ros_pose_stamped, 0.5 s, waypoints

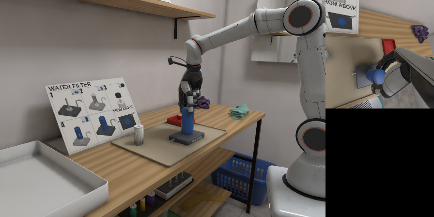R 540 -218 959, -22 32 -92, 46 -80 -39, 56, tips 22 26 176, 34 103 178, 9 104 177, -14 61 80, -31 59 72. Base. Camera 283 806 1240, 34 -91 -25, -94 -35 2
pose: {position: {x: 0.5397, y: -0.2181, z: 0.9592}, orientation: {x: -0.946, y: -0.257, z: 0.064, w: 0.188}}
gripper: {position: 0.0561}
thumb: {thumb_x: 0.0216, thumb_y: 0.0265, thumb_z: 0.1765}
index: {index_x: 0.0341, index_y: 0.1035, index_z: 0.1777}
middle: {middle_x: 0.0088, middle_y: 0.1042, middle_z: 0.1774}
ring: {ring_x: -0.0141, ring_y: 0.0610, ring_z: 0.0796}
little: {little_x: -0.0310, little_y: 0.0590, little_z: 0.0719}
base: {forward: 0.0000, left: 0.0000, turn_left: 0.000}

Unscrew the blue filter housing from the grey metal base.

pose: {position: {x: 0.5419, y: -0.2157, z: 0.9591}, orientation: {x: -0.753, y: -0.625, z: 0.132, w: 0.155}}
gripper: {position: 0.0418}
thumb: {thumb_x: 0.0236, thumb_y: 0.0544, thumb_z: 0.1704}
index: {index_x: 0.0318, index_y: 0.0890, index_z: 0.1750}
middle: {middle_x: 0.0084, middle_y: 0.0914, middle_z: 0.1735}
ring: {ring_x: -0.0145, ring_y: 0.0606, ring_z: 0.0798}
little: {little_x: -0.0303, little_y: 0.0586, little_z: 0.0723}
base: {forward: -0.0001, left: -0.0003, turn_left: 0.000}
